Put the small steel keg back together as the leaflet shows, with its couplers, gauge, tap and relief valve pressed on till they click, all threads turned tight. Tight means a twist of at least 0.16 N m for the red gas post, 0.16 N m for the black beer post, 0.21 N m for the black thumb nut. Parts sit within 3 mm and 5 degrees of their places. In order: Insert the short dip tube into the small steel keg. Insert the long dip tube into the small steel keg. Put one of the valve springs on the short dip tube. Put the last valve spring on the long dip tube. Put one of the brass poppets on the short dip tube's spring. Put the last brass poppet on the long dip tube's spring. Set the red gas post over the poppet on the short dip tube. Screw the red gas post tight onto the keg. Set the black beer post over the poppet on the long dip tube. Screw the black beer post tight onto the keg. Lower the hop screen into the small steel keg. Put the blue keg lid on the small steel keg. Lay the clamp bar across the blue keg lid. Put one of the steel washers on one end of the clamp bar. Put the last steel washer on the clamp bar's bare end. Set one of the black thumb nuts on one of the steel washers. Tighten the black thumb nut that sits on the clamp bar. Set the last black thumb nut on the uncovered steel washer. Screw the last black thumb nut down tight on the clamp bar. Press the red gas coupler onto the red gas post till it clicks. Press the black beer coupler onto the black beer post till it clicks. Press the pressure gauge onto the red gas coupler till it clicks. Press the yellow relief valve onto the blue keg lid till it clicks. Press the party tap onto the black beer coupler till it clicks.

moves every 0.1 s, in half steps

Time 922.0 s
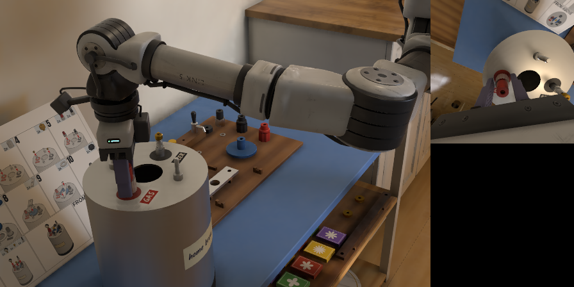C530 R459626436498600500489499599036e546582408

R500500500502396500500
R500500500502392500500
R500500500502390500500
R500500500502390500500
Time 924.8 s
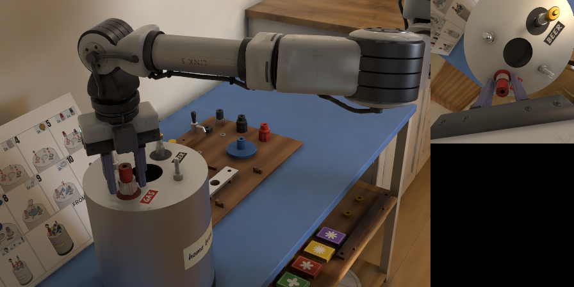C530 R460626436498600500593502537036e548569410

R500500500500500500464
R500500500
hold
hold
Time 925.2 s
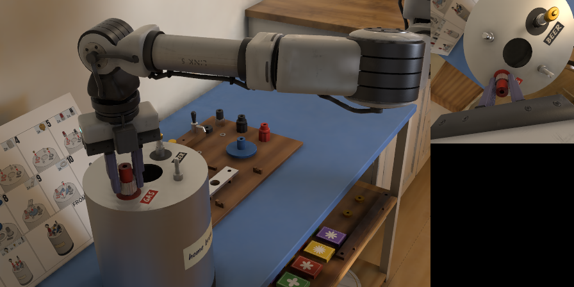C530 R460626436498600500593502537026e548569410

hold
hold
R498500500500508500500
R498500500500544500500
R498500500498584500500
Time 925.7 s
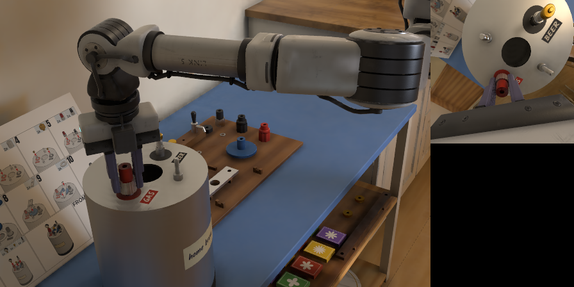C530 R460626436498600501597502526025e548569410

R498500500498606502500
R498500500498610502500
R498500500498610502500
R498500500498612502500
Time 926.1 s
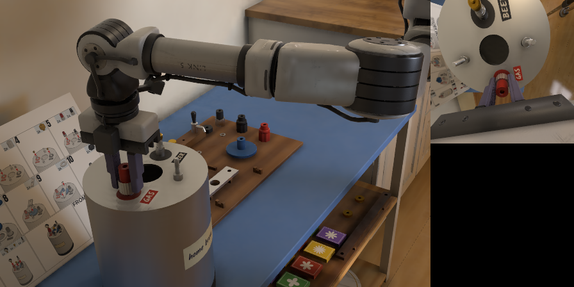C530 R460626436499600501588502452025e548572409

R498500500498612502500
R498500500498612504500e498518496
R498500500498610504500
R498500500498610504500
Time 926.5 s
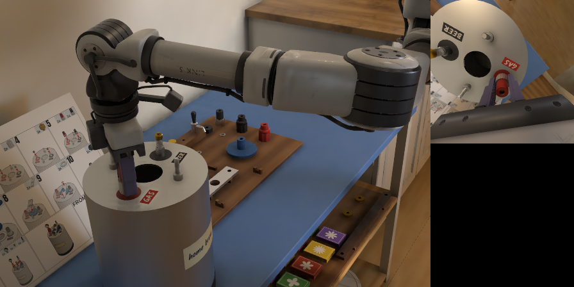C530 R460626436499600501528501404025e547575409

R498500500498612504500
R498500500498612504500
R498500500498610504500
R498500500498610502500
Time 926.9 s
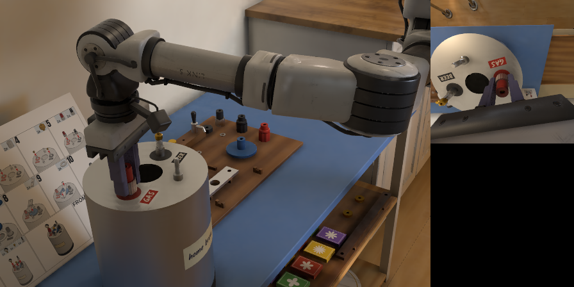C530 R460626436499600501451500413025e547577408

R498500500498610502500
R498500500498610502500
R498500500498610504500
R498500500498610504500
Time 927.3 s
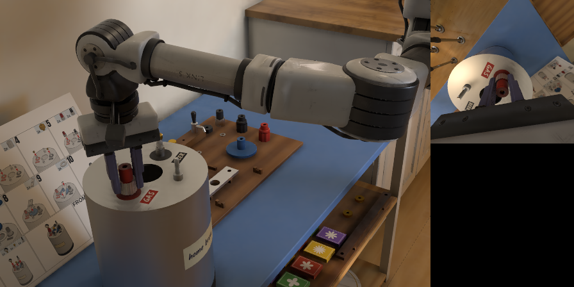C530 R460626436499600501404499473025e546579408

R498500500498610504500
R498500500498610504500
R498500500498610504500
R498500500498610504500
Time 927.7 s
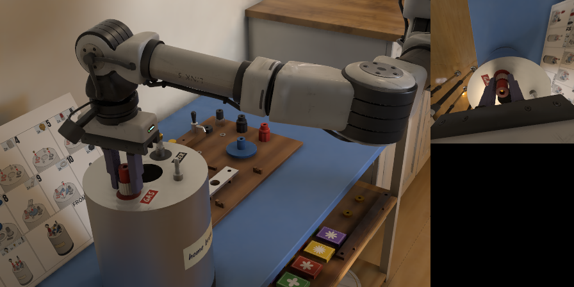C530 R460626436499600501413499549025e546580408

R498500500498610504500
R498500500500612504500
R498500500500612504500
R498500500500602504500
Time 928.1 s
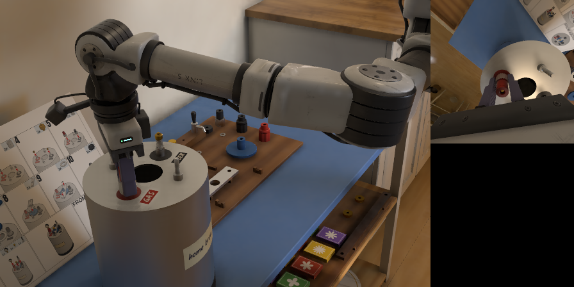C530 R460626436500600500474499597025e546581408

R498500500500566504500
hold
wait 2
R498500500500500504511
hold
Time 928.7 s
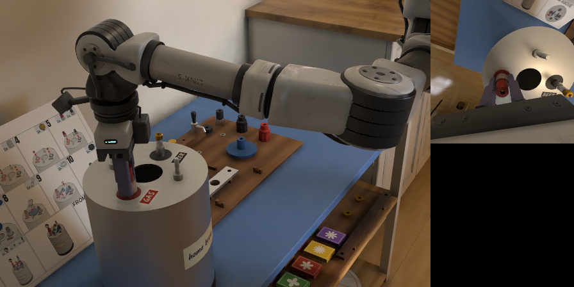C530 R460626436499600500503500600025e546581408

hold
hold
hold
hold
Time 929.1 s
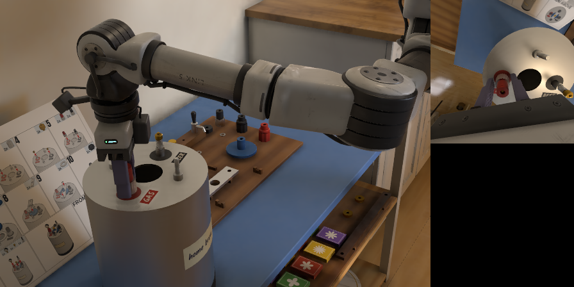C530 R459626436498600500503500600036e546582408

R500500500500476500500
R500500500502436500500e498506500
R500500500502404500500
R500500500502392500500
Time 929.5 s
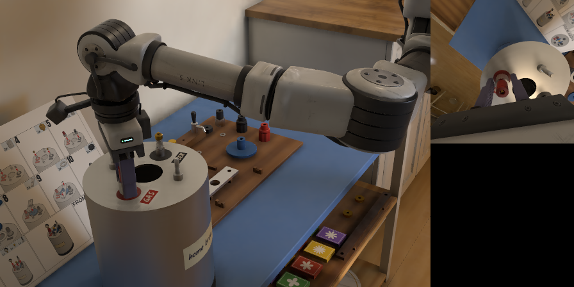C530 R459626436498600500456499590036e546582408

R500500500502390500500
R500500500502390500500
R502500500502390498500
R500500500502390498500
